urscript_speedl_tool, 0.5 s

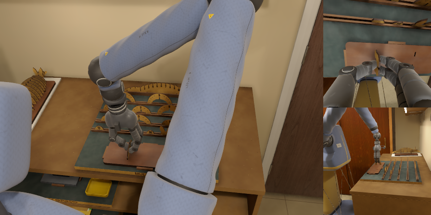R -153 832 765, 10 100 -1, 98 -10 -15, 0, tips 0 -10 176, 15 10 178, -15 10 178. Base. Camera 905, -2 65 76, 100 4 0

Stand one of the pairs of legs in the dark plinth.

speedl(in_tool([0.001, -0.009, 0.007, 0.00, 0.00, 0.00]), a=5)
rq_move(255)
set_thumb([0.000, 0.000, 0.000])
set_index([0.000, 0.000, 0.000])
set_middle([0.000, 0.000, 0.000])
set_base([0.000, 0.000, 0.000])
